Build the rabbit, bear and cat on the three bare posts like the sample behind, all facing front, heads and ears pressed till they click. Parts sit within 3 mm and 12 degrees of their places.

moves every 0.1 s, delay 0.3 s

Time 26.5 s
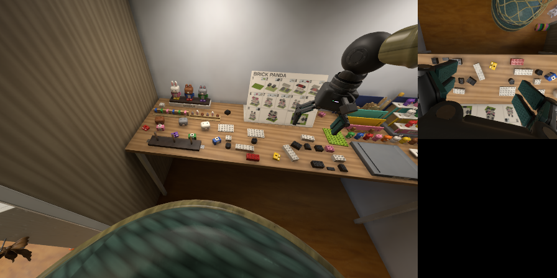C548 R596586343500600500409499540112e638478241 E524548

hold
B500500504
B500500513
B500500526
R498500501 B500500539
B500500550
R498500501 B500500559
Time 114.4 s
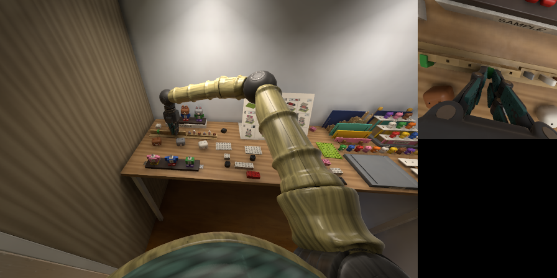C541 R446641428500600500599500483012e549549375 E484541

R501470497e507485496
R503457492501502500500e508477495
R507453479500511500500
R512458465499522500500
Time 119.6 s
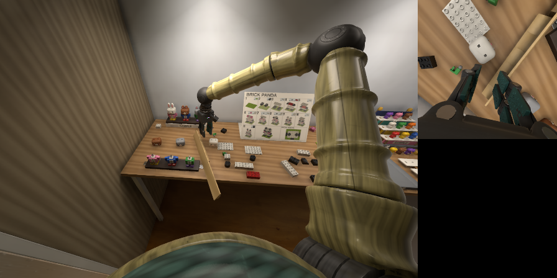C541 R497633417499600501415499447036e587518360 E484541

R509513515501505500500
R503507505501501500500
hold
hold
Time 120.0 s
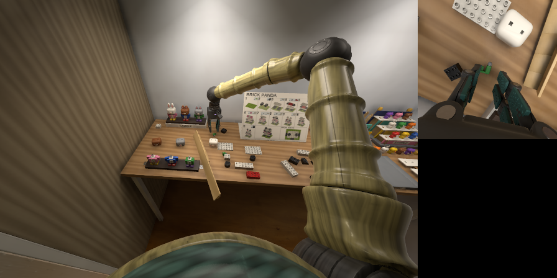C541 R510641437500600499401500485036e586525363 E484541

R499505500500499500500
R499511501500498500500
R499513501
R500511500
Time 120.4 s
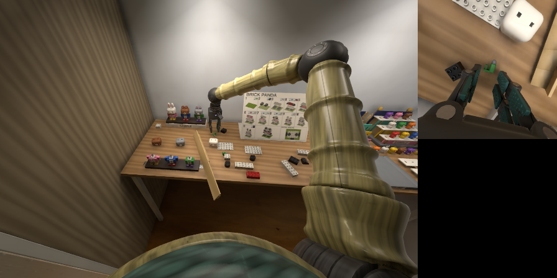C541 R511642439500600500401500486036e586526364 E484541

R500509499
R499506500500500500475
R499503500
hold
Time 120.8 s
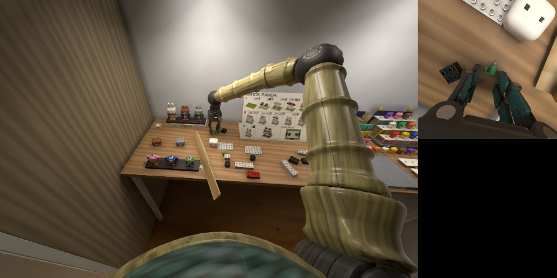C541 R511647439500600500401500484036e585529365 E484541

hold
R500498500
R500491500
R499481499
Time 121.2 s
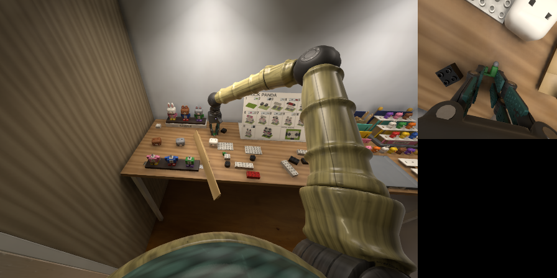C541 R511649439500600500401500484023e584530366 E484541

R498464498500499500500e507485492
R496453494500496499500e509480489
R489462481500487499500
R481480467500477500500
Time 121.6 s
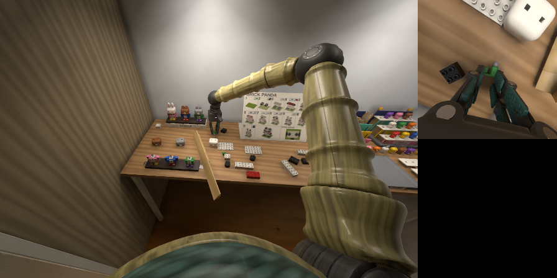C541 R511645439500600500401500484023e585527365 E484541

R478493465499471500500
R480497469499469500500e504499498
R482499471499468500500e505503500
R483499471499468500500e504502500
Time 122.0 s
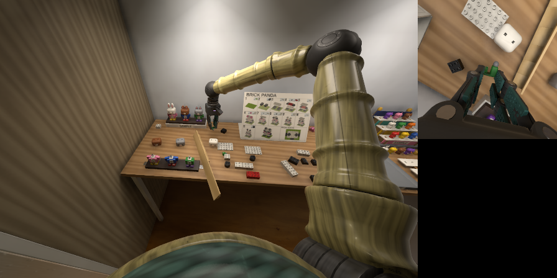C541 R506631431500600501406500466023e588520360 E484541

R482499471500468500500e502501500
R482499471500468500500e501502500
R482499471499469500500e500502501
R483498471499469500500e499502501
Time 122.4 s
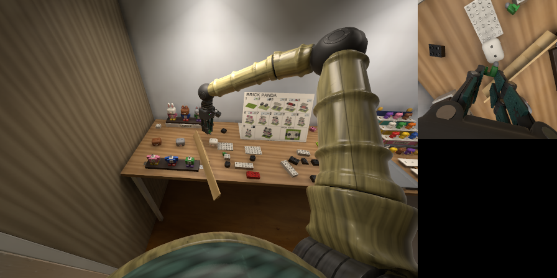C541 R499630420500600500428500431023e590519359 E484541

R482498471499468500500e499503502
R482498471500468500500e498503502
R482499472500468500500e496502502
R482499472499468500500e495502503
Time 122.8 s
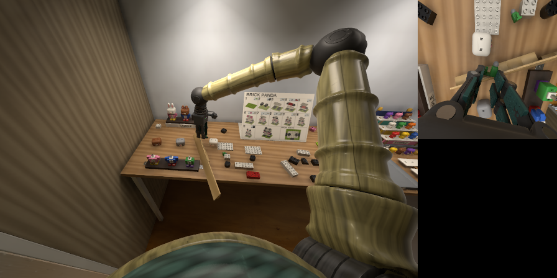C541 R491629406500600500474500403023e590519360 E484541

R482498471499469500500e494502503
R482498471499469500500e494502503
R483499471500469500500e493502503
R483499472500468500500e492503504
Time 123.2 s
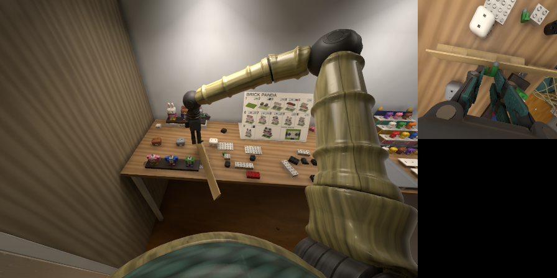C541 R483628393500600501522500403023e588520361 E484541

R482499471499468500500e491505505
R482499472499469500500
R482499472499469500500
R482498471499468500500e487503504
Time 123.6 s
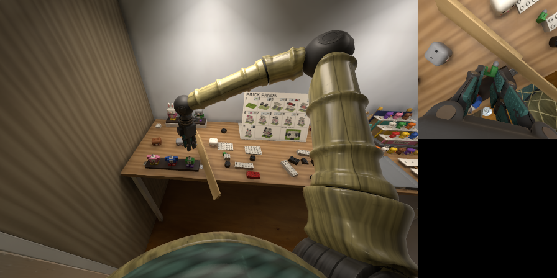C541 R476628380500600501565501424023e584521362 E484541

R481499467500469500500e485504505
R480504466500471500500e480504506
R483522473500480500500e477510509
R489540484499490500500e480520512
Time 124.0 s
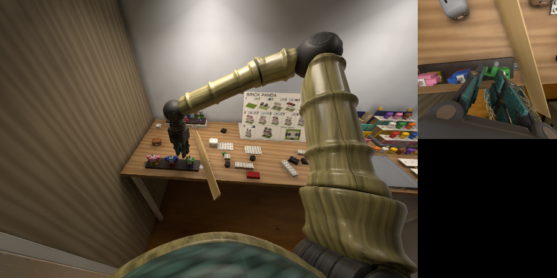C541 R468627368500600500593500463023e579522364 E484541

R496540493e486520510
R499529498500499501500e493515507
R500516499
R500510499
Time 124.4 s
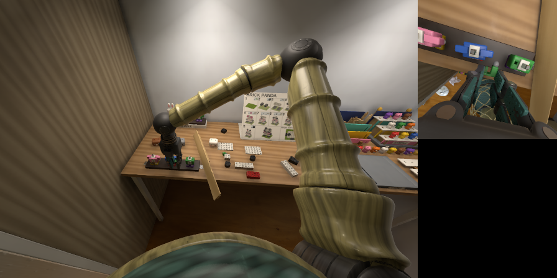C541 R461636357501600500600499492023e569527368 E484541

hold
hold
R500500500500500500515
hold
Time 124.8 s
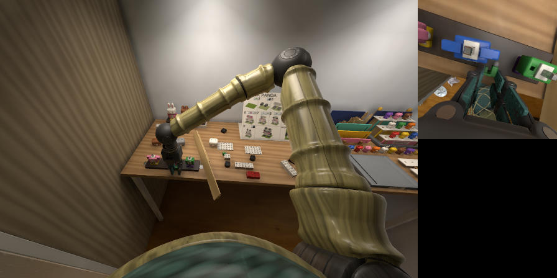C541 R461645356500600500600500493023e567531370 E484541

hold
hold
R500499500
R500492500
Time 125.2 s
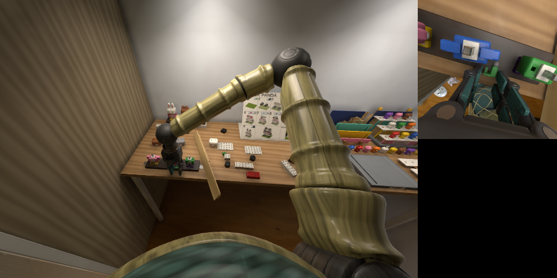C541 R461645356500600500600500493039e567531370 E484541

R500484500500499499488
R500474498500496497500e502487495
R501469497500491494500e498485494
R503474496501481487500e480481493
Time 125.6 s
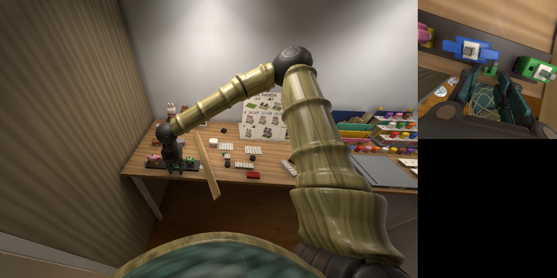C541 R461643356500600500600500494038e567530369 E484541

R505482494502472480500e462479493
R504486493505467477500e453477491
R504488494508466478500e451476487
R504495495511466479500e450477485
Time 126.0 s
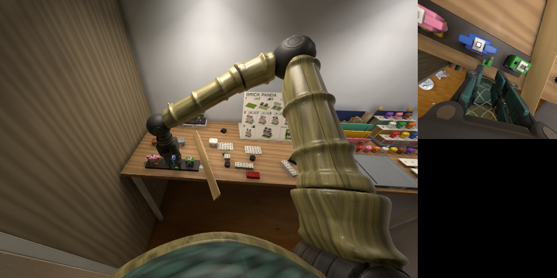C541 R462632355513599503598486515026e564523367 E484541

R503503497513466480500e449480484
R502510498516466482500e448484483
R500513500518466484500e448487482
R500514501520466487500e449489481
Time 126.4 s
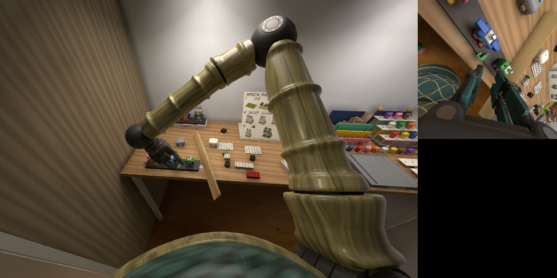C541 R464628353534591524575458550026e545514362 E484541

R499515501521466490500e451492480
R498517500520468493500e452499482
R498519500518472495500e455507487
R499519500511483498500e468513495
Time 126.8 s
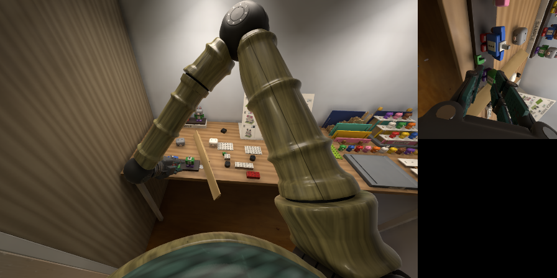C541 R464633353531571563532429563026e523508354 E484541

R500518499504493500500e482515501
R500512499
R500504500
hold
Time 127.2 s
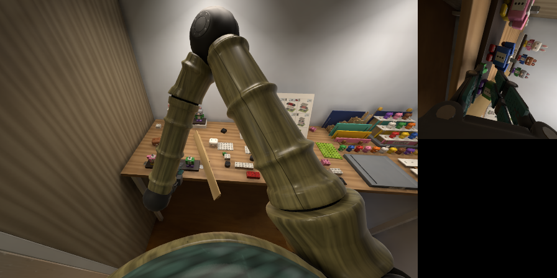C541 R464642353506550586503413550026e506510349 E484541

hold
hold
hold
R500503501
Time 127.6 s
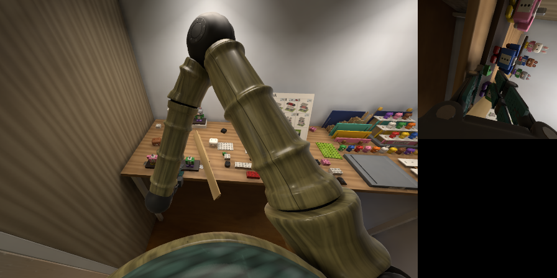C541 R464644353506550586503413550026e504512349 E484541

R500505502
R500507502
R500506502499500500500
R501504504
R501501506e505501503
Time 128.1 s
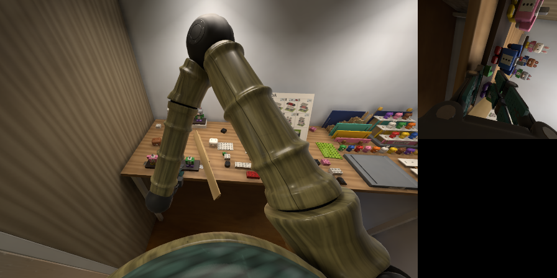C541 R464645353506550586503413550026e503513349 E484541

R501500507e506500503
R500499506e505499502
R500497504
R500496501
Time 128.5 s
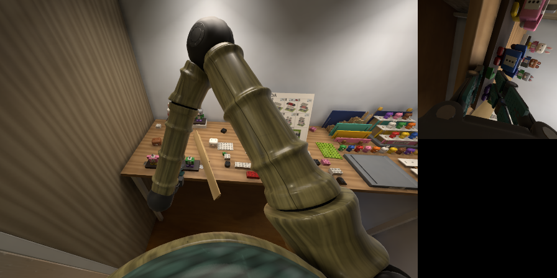C541 R464647355506551586503414551026e504514350 E484541

R500496500
R500496500
R500497500
hold
